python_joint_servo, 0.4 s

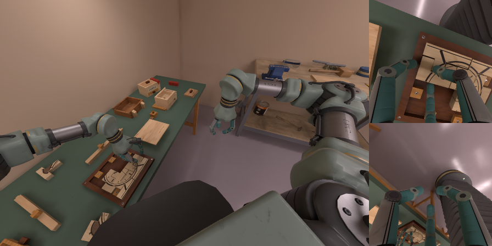R joints 94 68 -91 120 -124 111 37, 405 -347 170, 0 0 -100, -93 37 0, 39, tips 0 -25 146, 20 11 147, -30 17 147. L joints 86 24 -107 85 -96 77 -144, 495 72 41, -20 -23 -95, -98 -5 21, 46, tips 0 14 147, 35 -20 147, -34 -20 147. Torso joints 349. Base. Camera 102 -34 607, 66 -28 -70, -39 -92 0
right.servo_j([1.634, 1.190, -1.593, 2.089, -2.164, 1.934, 0.652])
right.gripper.move(0.039)
right.move_thumb(0.000, -0.025, 0.146)
right.move_index(0.020, 0.011, 0.147)
right.move_middle(-0.030, 0.017, 0.147)
left.servo_j([1.506, 0.426, -1.876, 1.477, -1.670, 1.350, -2.505])
left.gripper.move(0.046)
left.move_thumb(0.000, 0.014, 0.147)
left.move_index(0.035, -0.020, 0.147)
left.move_middle(-0.034, -0.020, 0.147)
torso.move(0.349)
base.move(0.000, 0.000, 0.000)

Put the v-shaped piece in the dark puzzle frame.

right.servo_j([1.634, 1.190, -1.593, 2.090, -2.164, 1.935, 0.653])
right.gripper.move(0.038)
right.move_index(0.019, 0.012, 0.148)
right.move_middle(-0.030, 0.018, 0.147)
left.servo_j([1.570, 0.482, -1.861, 1.551, -1.661, 1.382, -2.463])
left.move_index(0.034, -0.020, 0.147)
